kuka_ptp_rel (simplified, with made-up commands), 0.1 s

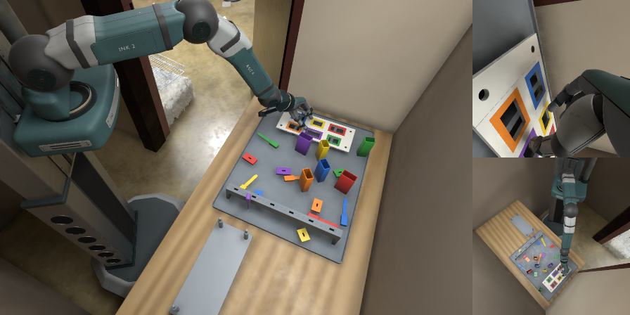R joints -11 78 72 -23 -56, 770 119 44, 53 -40 -74, 61 79 0, 28, tips 15 17 124, 15 77 125, 6 43 74. Torso joints 780. Base. Camera 389 -562 828, 9 58 -81, 99 -15 0

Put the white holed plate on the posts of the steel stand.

PTP_REL {A1 0.01, A2 0.43, A3 -0.38, A4 -0.05, A5 -0.01}
GRIP(28.0)
